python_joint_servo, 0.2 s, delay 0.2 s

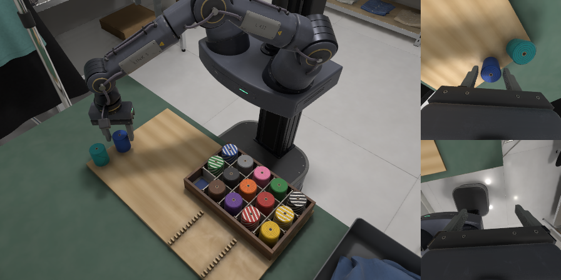R joints -10 -14 -13 121 -24 73 5, 281 -302 261, 0 0 -100, 0 -100 0, 110. L joints -34 74 -25 52 7 65 71, 593 -45 66, 0 0 -100, 76 -65 0, 57. Torso joints 501. Base. Camera 806 611 780, -43 -49 -76, -75 66 -1
right.servo_j([-0.177, -0.236, -0.220, 2.111, -0.420, 1.274, 0.090])
right.gripper.move(0.110)
left.servo_j([-0.598, 1.293, -0.439, 0.902, 0.120, 1.129, 1.244])
left.gripper.move(0.057)
torso.move(0.501)
base.move(0.000, 0.000, 0.000)

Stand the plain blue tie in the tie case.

left.servo_j([-0.598, 1.295, -0.440, 0.897, 0.120, 1.133, 1.245])
left.gripper.move(0.040)
